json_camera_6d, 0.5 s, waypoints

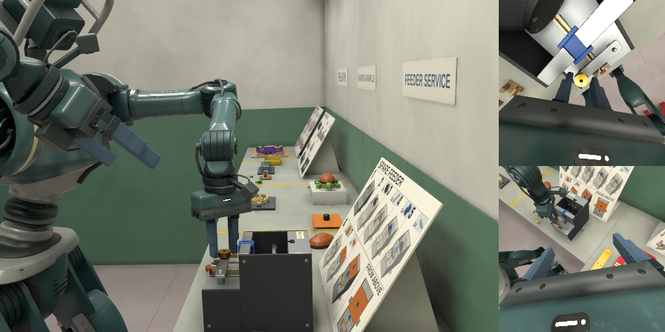R -168 -12 667, 60 56 57, 68 2 -74, 110. L -52 166 978, 4 98 18, -86 12 -49, 32. Base. Camera 1263, -4 -98 -18
{"right": {"position": [-0.168, -0.012, 0.667], "rotation": [0.423, -0.831, 0.361, 0.677, 0.025, -0.736], "gripper": 0.110}, "left": {"position": [-0.052, 0.166, 0.978], "rotation": [0.503, 0.142, -0.852, -0.864, 0.123, -0.489], "gripper": 0.032}, "base": [0.000, 0.000, 0.000]}

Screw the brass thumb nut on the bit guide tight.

{"right": {"position": [-0.168, -0.012, 0.667], "rotation": [0.423, -0.831, 0.360, 0.676, 0.025, -0.736], "gripper": 0.110}, "left": {"position": [-0.051, 0.166, 0.979], "rotation": [0.850, 0.066, -0.523, -0.526, 0.175, -0.832], "gripper": 0.000}, "base": [0.000, 0.000, 0.000]}
